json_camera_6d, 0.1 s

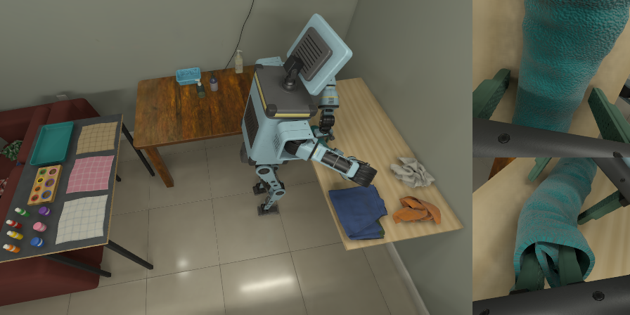R 601 -36 1632, -11 -39 92, 47 -83 -30, 15. L 573 -107 1701, 4 58 82, -99 16 -6, 92. Base. Camera 2207, -4 -55 -83
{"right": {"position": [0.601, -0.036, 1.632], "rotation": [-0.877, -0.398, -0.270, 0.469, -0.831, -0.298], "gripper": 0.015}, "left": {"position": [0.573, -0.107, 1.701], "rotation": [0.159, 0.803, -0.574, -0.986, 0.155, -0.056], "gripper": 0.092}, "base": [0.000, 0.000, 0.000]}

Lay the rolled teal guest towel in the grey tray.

{"right": {"position": [0.601, -0.036, 1.632], "rotation": [-0.876, -0.400, -0.271, 0.471, -0.832, -0.294], "gripper": 0.008}, "left": {"position": [0.573, -0.103, 1.707], "rotation": [0.159, 0.801, -0.577, -0.986, 0.157, -0.053], "gripper": 0.092}, "base": [0.000, 0.000, 0.000]}
